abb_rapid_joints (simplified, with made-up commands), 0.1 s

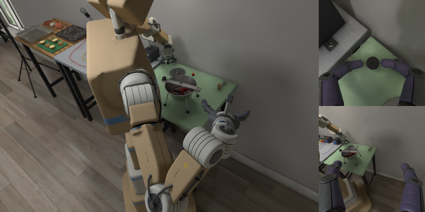R joints -4 57 54 133 -84 34 173, 301 -301 465, 44 80 -41, 84 -53 -12, 126, tips 0 -74 146, 0 74 147. L joints 53 47 -121 42 -32 -16 -85, 317 686 7, 7 56 -83, 99 -14 -1, 34, tips 0 26 130, 0 -25 130. Torso joints 693. Base. Camera 14 -803 1046, 9 71 -70, 97 -23 -10
T_ROB_R: MoveAbsJ [-4.2,57.5,53.9,133.0,-83.8,34.4,172.9], v10, fine, tool0;
T_ROB_R: g_MoveTo 126.1;
T_ROB_R: Set_thumb [0.0,-74.4,146.1];
T_ROB_R: Set_index [0.0,73.6,146.7];
T_ROB_L: MoveAbsJ [53.1,47.4,-120.6,42.5,-32.2,-16.1,-85.0], v10, fine, tool0;
T_ROB_L: g_MoveTo 34.2;
T_ROB_L: Set_thumb [0.0,25.9,129.7];
T_ROB_L: Set_index [0.0,-24.9,130.3];
Set_torso [693.4];
Set_base [0.0,0.0,0.0];

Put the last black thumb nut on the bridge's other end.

T_ROB_L: MoveAbsJ [52.5,46.6,-120.6,41.1,-32.0,-15.6,-85.0], v60, fine, tool0;
T_ROB_L: g_MoveTo 34.1;
T_ROB_L: Set_thumb [0.0,25.8,129.7];
T_ROB_L: Set_index [0.0,-24.8,130.4];
Set_base [0.2,0.1,0.0];
